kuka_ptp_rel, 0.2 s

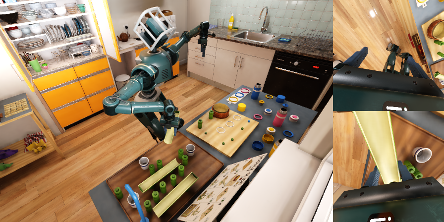R joints 83 96 -96 130 -98 80 116, 291 -388 138, 0 0 -100, 99 14 0, 49. L joints 145 80 -109 119 -63 116 -116, 302 359 388, 1 0 -100, 34 -94 1, 110. Torso joints 366. Base. Camera 596 -1062 896, -34 71 -62, 92 39 -6

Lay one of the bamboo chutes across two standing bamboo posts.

R: PTP_REL {A1 -0.08, A2 -4.30, A3 0.95, A4 0.16, A5 0.21, A6 1.12, A7 -4.03}
R: GRIP(43.0)
